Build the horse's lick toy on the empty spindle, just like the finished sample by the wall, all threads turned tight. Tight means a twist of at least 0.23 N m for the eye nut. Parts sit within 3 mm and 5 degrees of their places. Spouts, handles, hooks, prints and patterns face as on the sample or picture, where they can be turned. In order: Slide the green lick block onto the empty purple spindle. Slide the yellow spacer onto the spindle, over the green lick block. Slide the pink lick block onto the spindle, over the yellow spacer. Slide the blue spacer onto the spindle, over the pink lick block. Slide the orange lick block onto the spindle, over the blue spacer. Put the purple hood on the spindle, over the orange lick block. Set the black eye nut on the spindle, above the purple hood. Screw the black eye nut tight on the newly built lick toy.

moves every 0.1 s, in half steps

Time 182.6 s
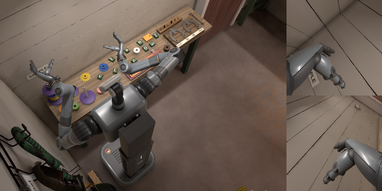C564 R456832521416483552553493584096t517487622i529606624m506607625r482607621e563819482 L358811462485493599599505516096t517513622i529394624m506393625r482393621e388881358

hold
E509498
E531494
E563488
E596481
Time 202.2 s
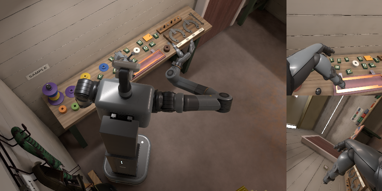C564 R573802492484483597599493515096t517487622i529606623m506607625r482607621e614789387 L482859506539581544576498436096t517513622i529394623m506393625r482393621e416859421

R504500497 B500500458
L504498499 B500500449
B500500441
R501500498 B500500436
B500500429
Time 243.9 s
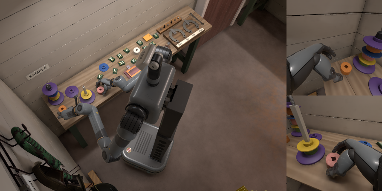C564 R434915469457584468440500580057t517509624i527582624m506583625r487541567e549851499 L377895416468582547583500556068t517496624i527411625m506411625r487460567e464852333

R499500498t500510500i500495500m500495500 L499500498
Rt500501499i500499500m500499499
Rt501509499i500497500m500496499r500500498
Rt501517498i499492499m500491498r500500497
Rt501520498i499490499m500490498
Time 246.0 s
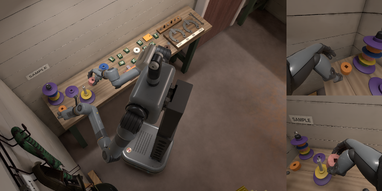C564 R423867463451584476455500589047t516514624i526574624m506579624r487542557e531854496 L377895415467582547583500556068t517496624i527411625m506411625r487460567e464852333

R429456458500516500500e393506451
R435486462500512500500
R452508472500506500500
R478512488500504500500
L503498503
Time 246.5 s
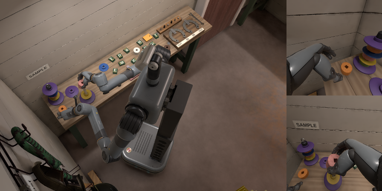C564 R408863455450584481464500593047t517514624i526574624m506578624r487542557e512855486 L377895415468582547583500556068t517496624i527411625m506411625r487460567e464852333

hold
hold
R519492514502498499500
R532486530503500497500
R532482561503500492500
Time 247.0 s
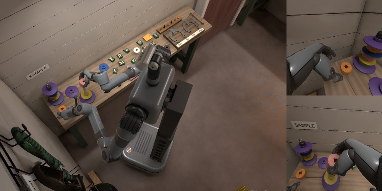C564 R411862458451585482464499593047t517514624i526574624m506578624r487542557e516855488 L377895415468582547583500556068t517496624i527411625m506411625r487460567e464852333

R524488585504500490500e527486543
R524518583504500490500e538488545
R527554565507500491500e550494531
R533580534508500488500e547500515 L499500498
R538594508509500485500e539504501
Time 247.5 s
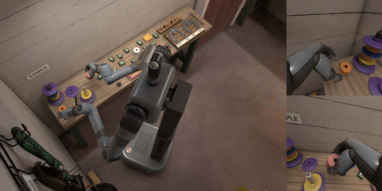C564 R419871476460590486464498593047t517514624i526574624m506578624r487542557e526853497 L377895416468582547583500556068t517496624i527411625m506411625r487460567e464852333

R540600492507500486500e534508493
R541600485505502487500e530508490
R541598485506502489500e526506489
R537590485507500491500
R531574487503500492500
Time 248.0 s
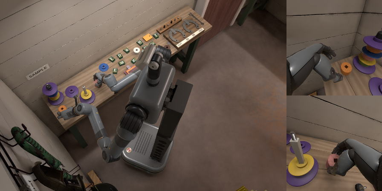C564 R430898473470595492464496593047t517514624i526574624m506578624r487542557e534855494 L377895415468582547583500556068t517496624i527411625m506411625r487460567e464852333

R521552489502500495500
R510536494
R504526498499500498500
R503524501
R501524502
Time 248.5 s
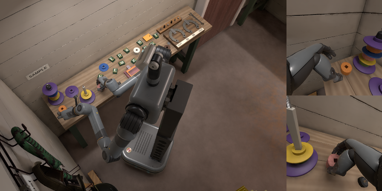C564 R433909472473596493464497593047t517514624i526574624m506578624r487542557e536856492 L377895415468582547583500556068t517496624i527411625m506411625r487460567e464852333

R500524500e494500502
R502522499
R500512500
R500502500
R500498500
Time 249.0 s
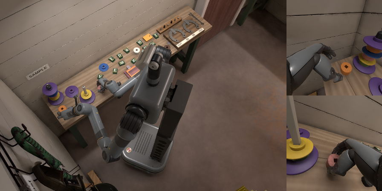C564 R433914472473596493464497593047t517514624i526574624m506578624r487542557e535856492 L377895415468582547583500556068t517496624i527411625m506411625r487460567e464852333

hold
Rt501516497i500494499m500491498r500501500
Rt500506500i500498500m500497500
Rt500499500i500501500m500501500r500499500
Rt500499500i500501500m500501500r500499500
Rt500499500i500502500m500502500
R500500500t500498500i500502500m500502500
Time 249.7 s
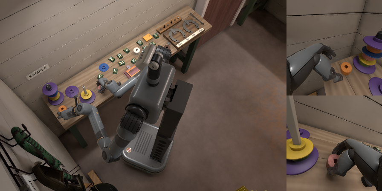C564 R433914472473596493464497593051t516511624i526576624m506581625r487541557e535856492 L377895415468582547583500556068t517496624i527411625m506411625r487460567e464852333

Rt500495500i501507500m500506500r500500502
Rt500491500i501513500m500510500r500499505
Rt500493500m500508500r500500506
Rm500504500r500499506
Rt501500500r500500505
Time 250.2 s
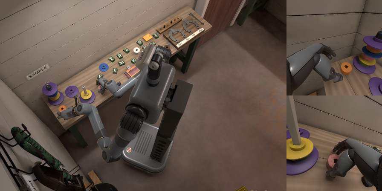C564 R433914472473596493464497593070t516503624i527589624m506590625r487541563e535856492 L377895415468582547583500556068t517496624i527411625m506411625r487460567e464852333

hold
Rr500500502
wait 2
Rr500500501
hold
R502500499498500505500
R504502500496500510500
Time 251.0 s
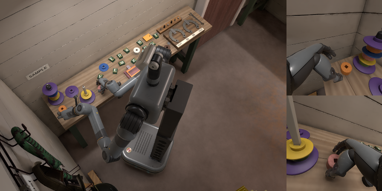C564 R433914472470595492464497593070t517504624i527590624m506590625r487540567e536856492 L377895415468582547583500556068t517496624i527411625m506411625r487460567e464852333

R508504503492500516500
R510506504489500522500
R510506502488500522500
R508506503488500522500
R505504502490500517500
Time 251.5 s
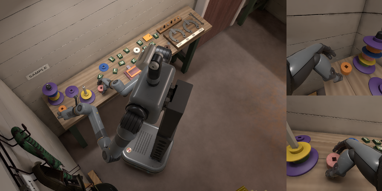C564 R435915472453587483464499593070t517504624i527590624m506590625r487540567e544855494 L377895415468582547583500556068t517496624i527411625m506411625r487460567e464852333

R504504500494500511500 L500500500
hold
R502500499499500503500
R500500500
Rt500505500i499493500m500494500
